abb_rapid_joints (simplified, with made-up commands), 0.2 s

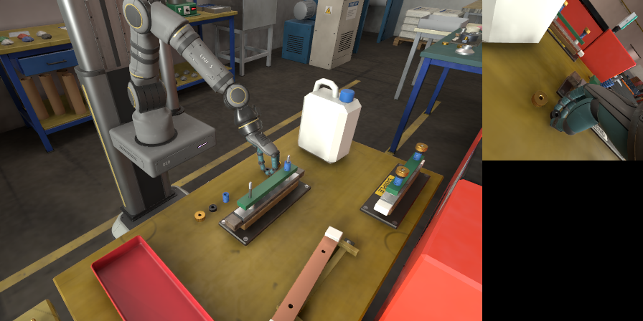R joints 13 13 28 121 -53 17 60, 494 91 13, 0 0 -100, 100 0 0, 11, tips 13 27 105, 21 52 106, 5 49 105. Torso joints 365. Base. Camera 871 -406 497, -56 58 -59, 72 69 0
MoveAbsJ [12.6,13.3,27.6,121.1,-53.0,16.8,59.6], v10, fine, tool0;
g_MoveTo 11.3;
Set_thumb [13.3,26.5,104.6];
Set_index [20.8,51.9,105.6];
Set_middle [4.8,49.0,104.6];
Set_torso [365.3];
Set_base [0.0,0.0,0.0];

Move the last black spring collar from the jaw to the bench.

MoveAbsJ [12.6,13.3,27.6,121.0,-53.1,16.8,59.6], v10, fine, tool0;
g_MoveTo 9.6;
Set_thumb [13.3,25.5,104.6];
Set_index [20.7,52.9,105.6];
Set_middle [5.8,50.0,104.6];
